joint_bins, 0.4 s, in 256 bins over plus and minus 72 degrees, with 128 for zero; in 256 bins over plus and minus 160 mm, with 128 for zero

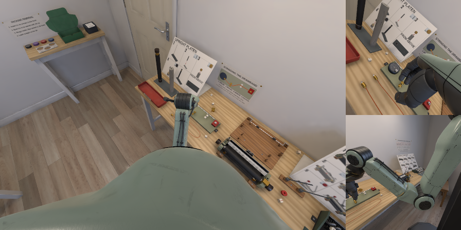R joints -2 9 125 -13 -98 18, 578 -6 131, 1 2 -100, 93 -36 0, 33, tips 20 30 149, 31 82 150, 8 82 150, -13 48 80. Torso joints 614. Base. Camera 99 10 801, 54 8 -84, 15 -99 0

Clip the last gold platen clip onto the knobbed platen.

132 137 108 106 126 162 73 128 128 128 128 128 128 128 128 128 128 128 128 128 128 128 128
